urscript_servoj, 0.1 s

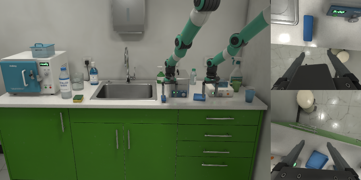R joints -28 38 16 0 -54 28, 337 -19 982, 0 0 -100, 0 100 0, 80. L joints 10 38 16 0 -54 -10, 376 264 982, 0 0 -100, 0 -100 0, 80. Torso joints 614. Base. Camera -1105 669 1566, 94 -10 -33, -11 -99 -2
servoj([-0.4933, 0.6594, 0.2804, -0.0008, -0.9400, 0.4937]) # right
rq_move(0) # right
servoj([0.1716, 0.6547, 0.2876, 0.0011, -0.9430, -0.1722]) # left
rq_move(0) # left
set_torso([0.614])
set_base([0.000, 0.000, 0.0000])

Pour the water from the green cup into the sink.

servoj([-0.4917, 0.6574, 0.2849, -0.0007, -0.9419, 0.4920]) # right
servoj([0.1697, 0.6614, 0.2731, 0.0005, -0.9349, -0.1700]) # left
set_base([-0.004, -0.007, 0.1092])
